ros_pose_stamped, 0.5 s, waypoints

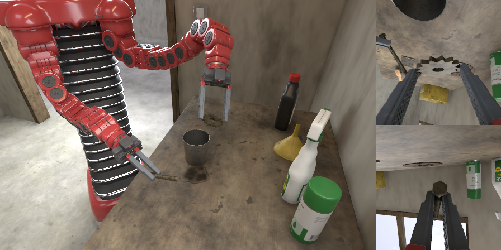R 828 94 990, 88 40 -25, -37 92 15, 11. L 796 298 1106, 57 -37 -73, 34 92 -20, 63. Camera 1273 4 1462, -75 33 -57, 42 91 -2
right_pose: {position: {x: 0.8280, y: 0.0939, z: 0.9897}, orientation: {x: -0.107, y: 0.782, z: 0.176, w: 0.588}}
right_gripper: {position: 0.0111}
left_pose: {position: {x: 0.7955, y: 0.2985, z: 1.1057}, orientation: {x: 0.128, y: 0.922, z: -0.157, w: 0.331}}
left_gripper: {position: 0.0632}

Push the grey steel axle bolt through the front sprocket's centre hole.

right_pose: {position: {x: 0.7650, y: 0.1205, z: 1.0175}, orientation: {x: -0.228, y: 0.577, z: 0.302, w: 0.723}}
right_gripper: {position: 0.0002}
left_pose: {position: {x: 0.7587, y: 0.2219, z: 1.1838}, orientation: {x: 0.250, y: 0.869, z: -0.250, w: 0.345}}
left_gripper: {position: 0.0534}
